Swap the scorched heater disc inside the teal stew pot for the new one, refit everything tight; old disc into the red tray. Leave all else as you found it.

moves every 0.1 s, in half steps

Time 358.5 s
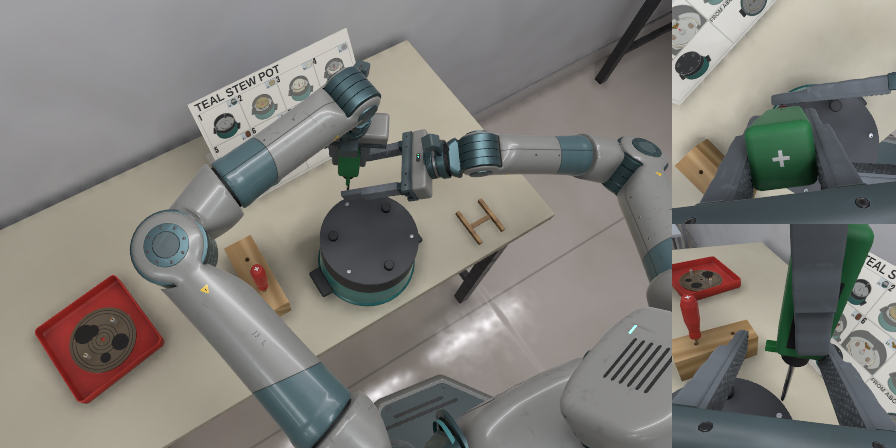C565 R506739385410544507508500600072e649730385 L509729390501598520600500492042e447673317

R507496504
R518490513
R542478514
R567466507
R584458501
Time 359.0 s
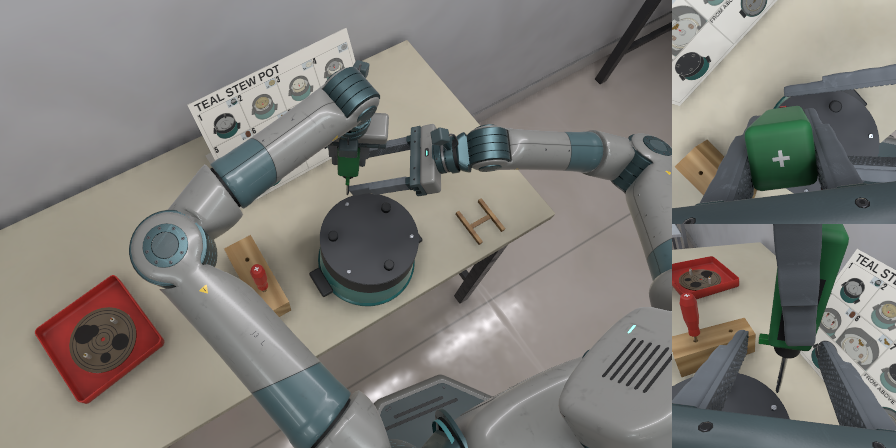C565 R512736387410544507508500600072e654728385 L508729390502598520600500492042e447673317

R585458496e582462491
R561468496e558468493
R531482496500498500500
hold
hold
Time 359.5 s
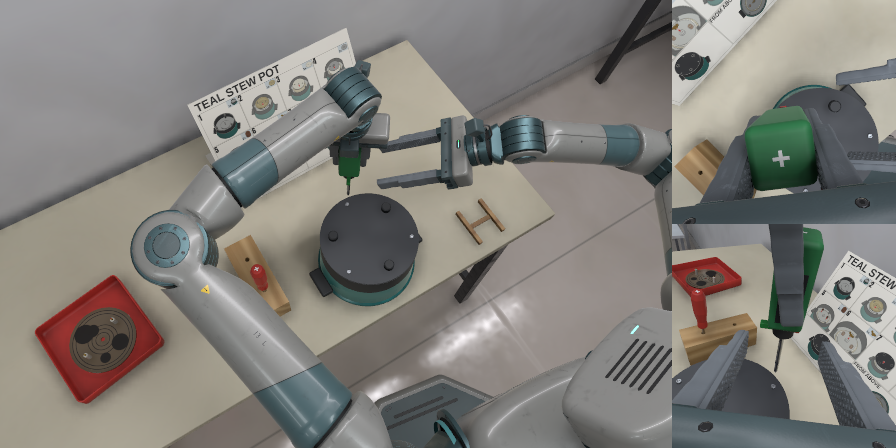C565 R523730387410544507507500600072e666722384 L509729390501598520600500492042e447673317

hold
hold
hold
hold
hold
hold
